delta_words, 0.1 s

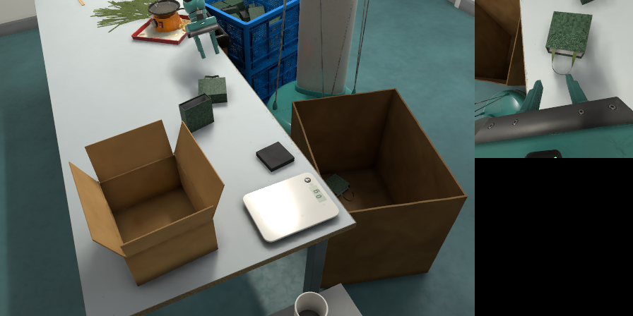R -152 827 1366, 25 84 -48, -89 0 -46, 46. Camera 1667, -4 71 70, 100 6 0

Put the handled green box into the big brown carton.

R right 4 down 7 near 5 tipaway 0
